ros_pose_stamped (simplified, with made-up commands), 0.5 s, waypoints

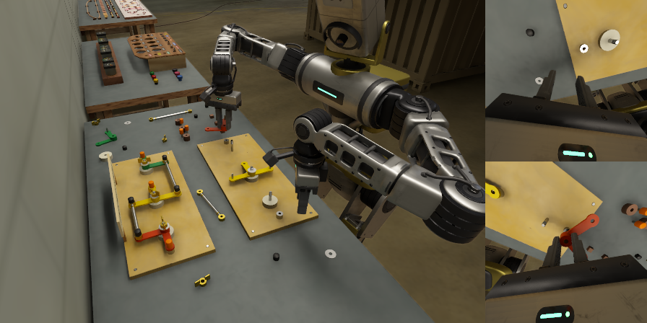R 292 -276 951, 0 -1 -100, 59 -81 0, 21. L 319 172 959, 1 -1 -100, -61 -79 0, 39. Base. Camera 738 610 1496, -41 -71 -58, -86 51 -1
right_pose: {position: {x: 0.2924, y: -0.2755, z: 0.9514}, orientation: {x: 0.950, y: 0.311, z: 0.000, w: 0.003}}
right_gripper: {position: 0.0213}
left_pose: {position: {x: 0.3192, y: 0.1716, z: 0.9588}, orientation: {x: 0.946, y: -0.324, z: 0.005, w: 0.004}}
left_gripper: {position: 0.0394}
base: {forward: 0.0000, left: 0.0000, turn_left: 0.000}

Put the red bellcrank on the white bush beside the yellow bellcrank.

right_pose: {position: {x: 0.3039, y: -0.1734, z: 0.9514}, orientation: {x: 0.817, y: 0.577, z: 0.002, w: -0.001}}
right_gripper: {position: 0.0116}
left_pose: {position: {x: 0.3205, y: 0.3194, z: 0.9468}, orientation: {x: 0.946, y: -0.323, z: 0.004, w: 0.000}}
base: {forward: -0.0002, left: 0.0000, turn_left: 0.000}
